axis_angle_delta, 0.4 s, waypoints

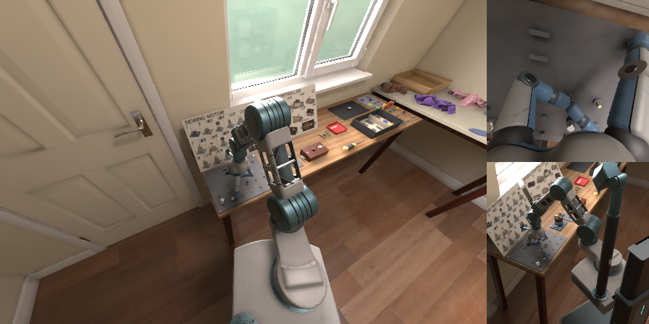R 529 176 747, 0 0 -100, -12 -99 0, 0, tips 0 -8 127, 122 0 140, 0 9 126, -121 0 141. Base. Head -1 50. Camera 17 162 1497, 64 -1 -77, -1 -100 0

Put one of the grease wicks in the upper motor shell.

position: 0.0 0.0 2.3; thumb: 0.0 0.3 -0.1; index: -1.1 0.0 0.8; middle: 0.0 -0.5 -0.2; ring: 1.0 0.0 0.8
base: 0.0 0.0 0.0
